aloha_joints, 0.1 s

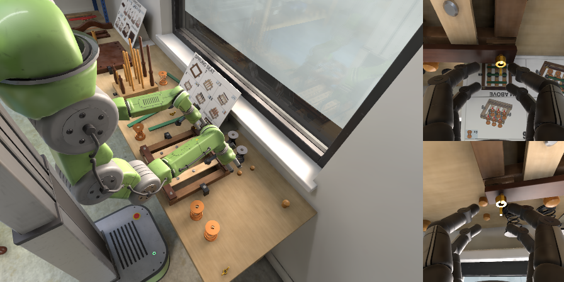R joints -12 -6 27 70 148 73 94, 577 -136 82, 50 -8 -87, 15 99 0, 42, tips 19 -29 146, 18 30 146, -18 29 146, -18 -29 147. L joints -9 -2 17 77 154 74 79, 578 139 82, 49 0 -87, 1 100 1, 41, tips 19 29 146, 18 -28 146, -18 -29 147, -18 29 146. Torso joints 821. Base. Camera 94 -545 911, 43 51 -75, 83 -55 9
[-0.158, -0.040, 0.301, 1.346, 2.693, 1.293, 1.377, 0.33, 0.019, 0.029, 0.146, 0.018, -0.028, 0.146, -0.018, -0.029, 0.147, -0.018, 0.029, 0.146, -0.212, -0.110, 0.469, 1.213, 2.584, 1.274, 1.635, 0.33, 0.019, -0.029, 0.146, 0.018, 0.030, 0.146, -0.018, 0.029, 0.146, -0.018, -0.029, 0.147, 0.821, 0.000, 0.000, 0.000]

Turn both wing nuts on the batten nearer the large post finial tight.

[-0.203, 0.002, 0.291, 1.308, 2.668, 1.289, 1.430, 0.33, 0.019, 0.029, 0.146, 0.018, -0.029, 0.146, -0.018, -0.029, 0.147, -0.018, 0.030, 0.146, -0.155, -0.108, 0.470, 1.212, 2.619, 1.263, 1.573, 0.34, 0.019, -0.029, 0.146, 0.018, 0.029, 0.146, -0.018, 0.029, 0.146, -0.018, -0.029, 0.147, 0.821, 0.000, 0.000, 0.000]
